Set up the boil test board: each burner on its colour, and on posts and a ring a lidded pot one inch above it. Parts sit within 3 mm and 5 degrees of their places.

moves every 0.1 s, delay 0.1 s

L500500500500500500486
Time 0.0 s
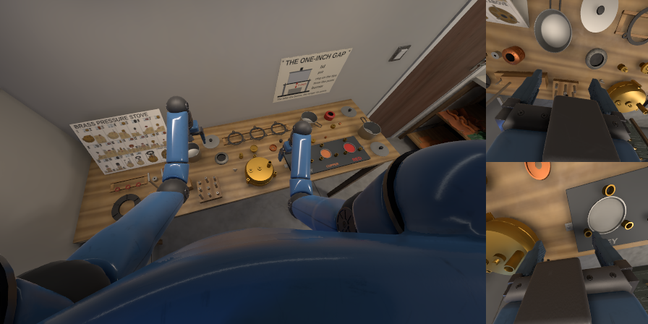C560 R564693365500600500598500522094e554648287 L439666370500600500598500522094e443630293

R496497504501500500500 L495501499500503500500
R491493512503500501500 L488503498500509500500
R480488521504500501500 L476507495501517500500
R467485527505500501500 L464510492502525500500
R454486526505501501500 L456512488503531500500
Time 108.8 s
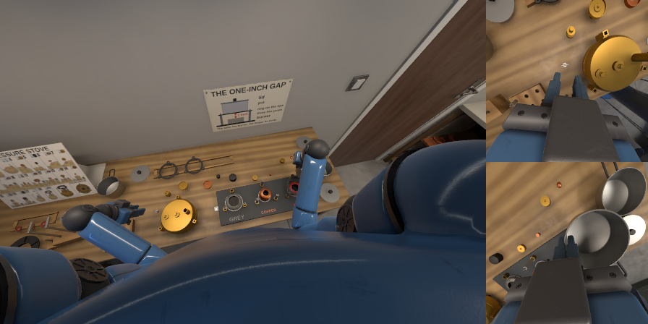C560 R569677344505597524598500480006e551653259 L385681291514594532592499461027e442653235

L438509484497497502500
L439509483496497503500
L443509482494497503500
L449508482492497503500
L462506485493497503500
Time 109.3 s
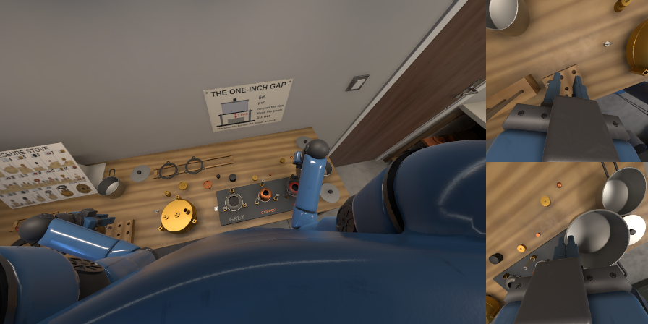C560 R569677344505597524598500480006e551653259 L352686282510596526594499466027e420649242

L475504490494498503500
L488502495
hold
hold
hold
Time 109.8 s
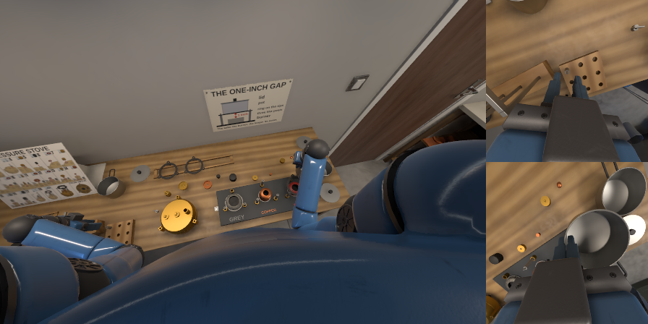C560 R569677344505597524598500480006e551653259 L340688277506598519595500468027e412646244

L500507500
L501516500500499500500
L502523500
L502527500
L502527500
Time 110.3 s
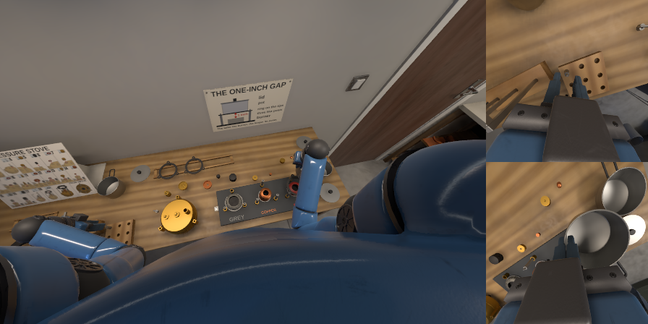C560 R569677344505597524598500480006e551653259 L341694277506598519595500469027e413646243

L501523500499500501500
L500518500
L500514500500500500473
L500508500
hold
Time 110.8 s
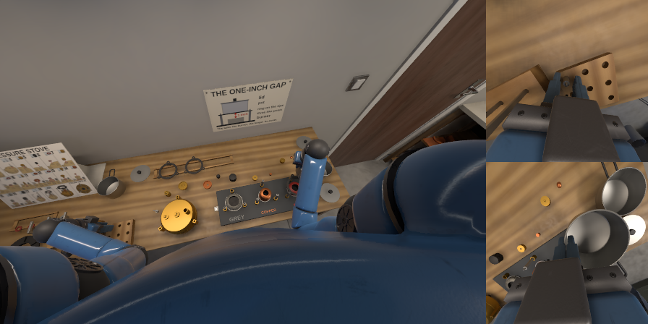C560 R569677344505597524598500480005e551653259 L341707277506598518595500469027e414646243

hold
hold
hold
L500498500
L500490500
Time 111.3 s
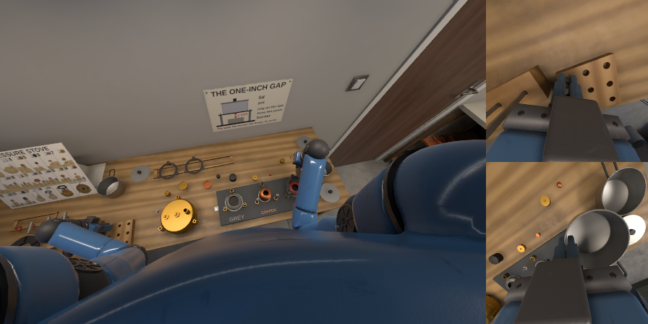C560 R569677344505597524598500480005e551653259 L341707277506598518595500469011e414646243

L501480500
L510471500499500500500
L523465502498500501500
L537466511
L546471521499500500500
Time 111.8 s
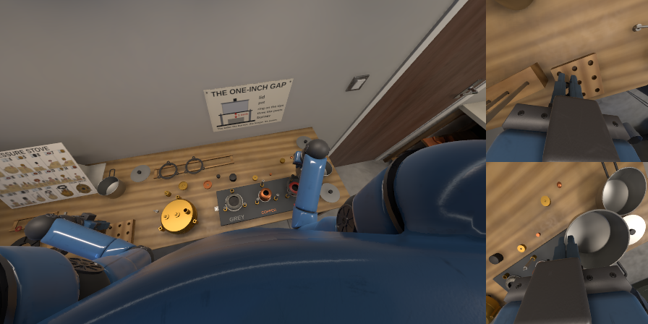C560 R569677344505597524598500479005e551653259 L348693278504599516595501470011e419648243

L551478528499499499500
L552484532
L551489534501500499500
L551492535502500499500
L552494535
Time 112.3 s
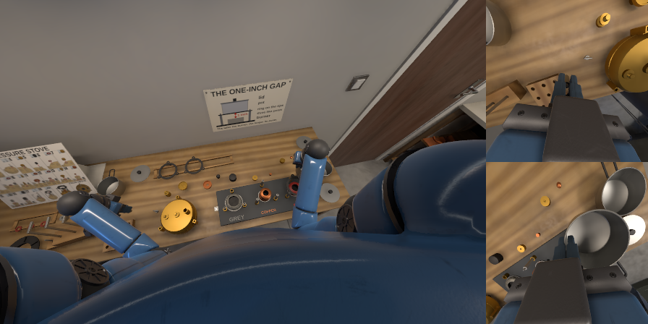C560 R569677344505597524598500480005e551653259 L375683295504599516596501470011e433651242

L553495535501499499500
L555496534
L556497531502500499500
L557498527
L559499524
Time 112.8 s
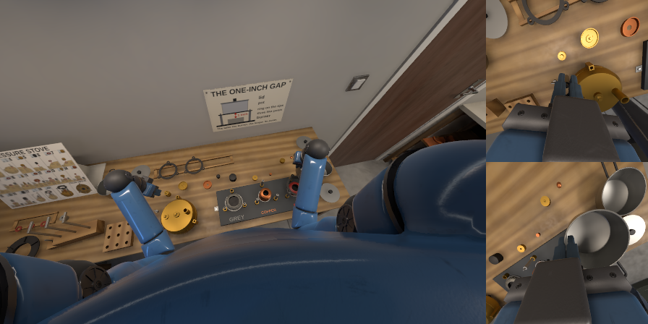C560 R569677344505597524598500480005e551653259 L405681313504598518596501471011e441652240

L560500520
L561501515
L562503509500501499500
L564505504499501499500
L563508501499501499500
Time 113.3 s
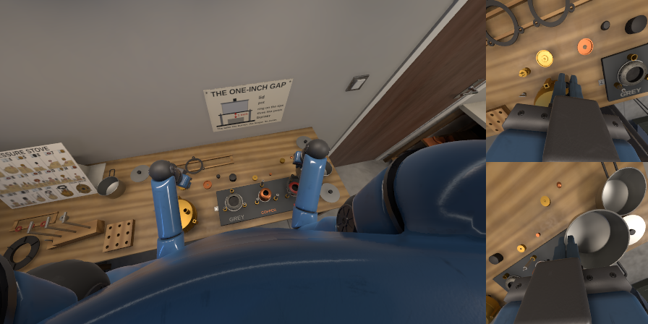C560 R569677344505597524598500480005e551653259 L438681321504598517596501471011e445652237

L562511500
L562514500500501499500
L561518501
L555522502
L548523503501501499500
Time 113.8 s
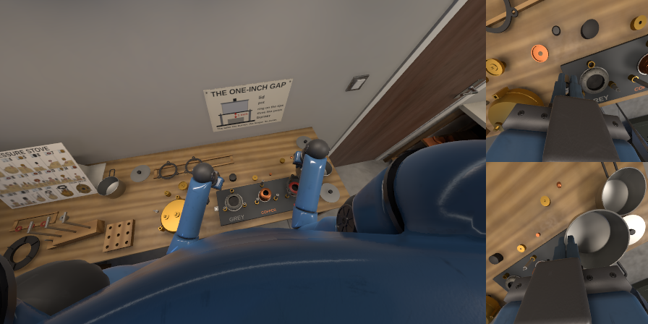C560 R569677344505597524598500480005e551653259 L471689322505599516595501469011e447652238

L536519503502501498500
L523514502
L511508501
hold
hold
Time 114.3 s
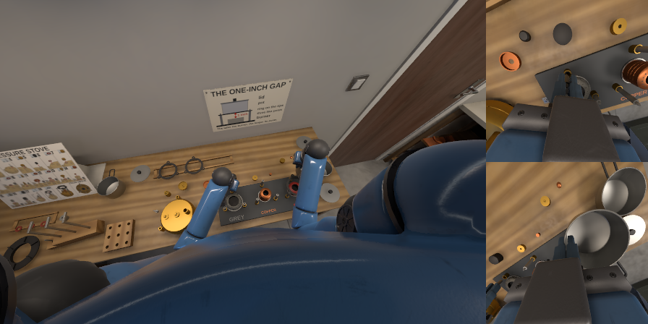C560 R569677344505597524598500480005e551653259 L485697323506598518595500469011e448652240

hold
L502502500
L503505501500500501500
L502509501
L501511500
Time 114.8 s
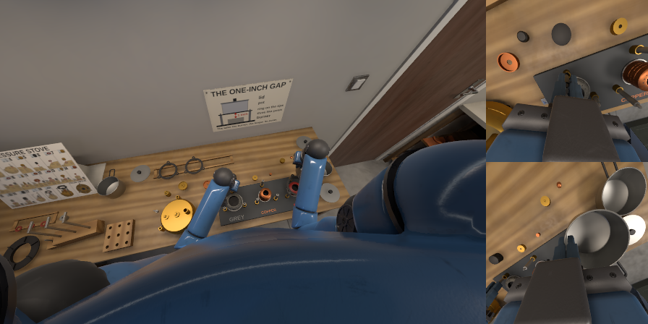C560 R569677344505597524598500480005e551653259 L486698323506598518595500469011e449652241

L500512499
L500512499
L500509499
L500505499500500500516
hold
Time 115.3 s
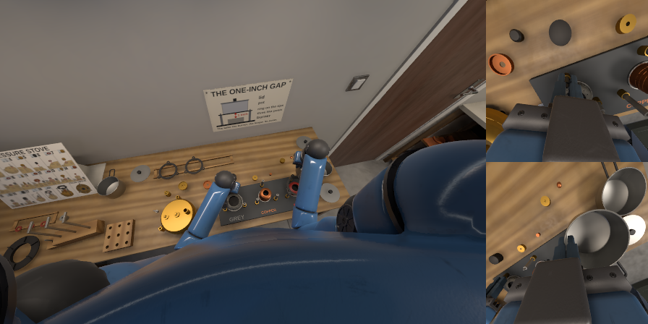C560 R569677344505597524598500480005e551653259 L486704323506598519595500469011e449652240

hold
hold
L500498500
L500490500
L499481501
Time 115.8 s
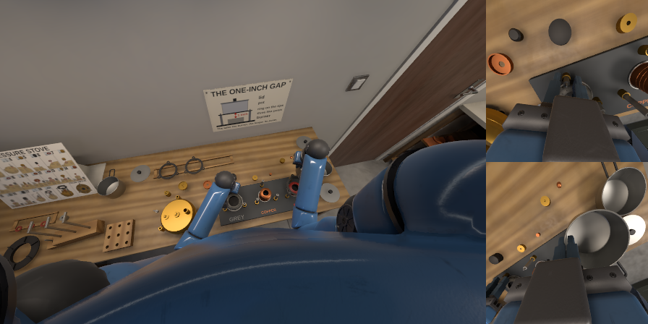C560 R569677344505597524598500480005e551653259 L486704323506598518595500469027e449652240

L496479502500499500500
L490481504500497500500
L477484511500495500500
L463487517501492500500
L452489522501489500500
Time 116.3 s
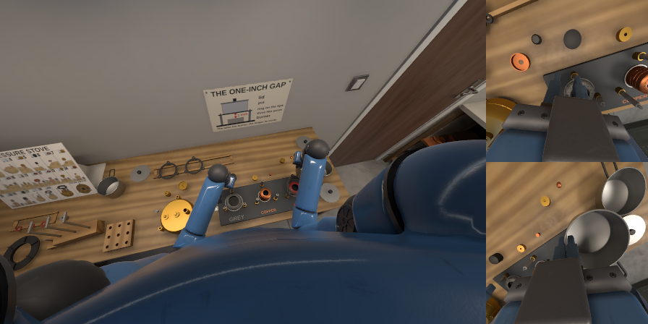C560 R569677344505597524598500480005e551653259 L478694327505598519597500474027e448652242

L447489526501488500500
L445491529500487500500
L445494530499487500500
L446497532499488501500
L447501534498489501500
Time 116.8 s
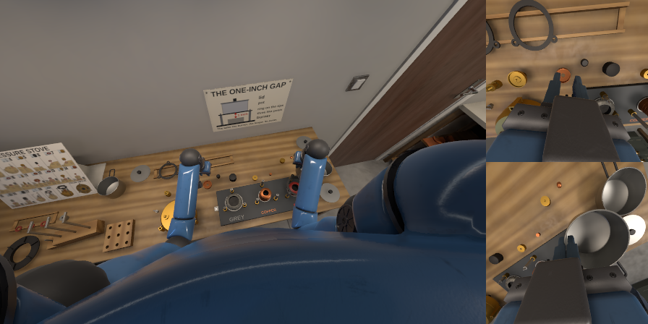C560 R569677344505597524598500480005e551653259 L449689342501598520600499498027e447651251

L449508533498489500500
L450516530498489500500
L454523525499491501500
L461527519501492501500
L474524512501494501500
